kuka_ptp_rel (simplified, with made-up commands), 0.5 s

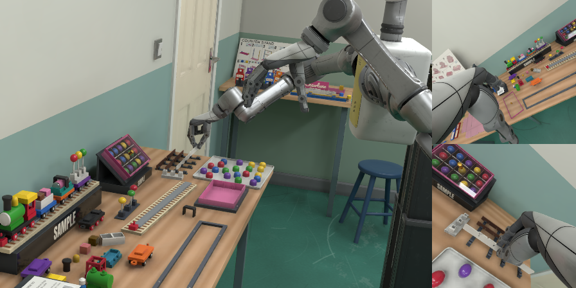R joints 37 69 -69 100 22 -43 78, 654 -411 101, 7 -1 -100, 99 -10 7, 0, tips 17 43 134, 25 56 135, 8 55 135, -11 45 62. L joints -28 77 71 133 96 -95 26, 349 540 506, 0 0 -100, -100 0 0, 104, tips 9 10 133, 25 -112 135, 6 -113 135, -11 -113 131. Torso joints 834. Base. Camera 324 1904 802, 11 -95 -28, -99 -13 8

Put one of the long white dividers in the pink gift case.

R: PTP_REL {A1 -2.70, A2 -4.28, A3 -0.57, A4 14.32, A5 -9.13, A6 -16.48, A7 8.41}
R: GRIP(0.4)
R: SET_ring({ring_x 0.0, ring_y 2.2, ring_z -1.1})
L: PTP_REL {A1 0.03, A2 0.12, A3 0.10, A4 -0.16, A5 0.11, A6 -0.09, A7 -0.04}
SET_torso({t1 -1.3})
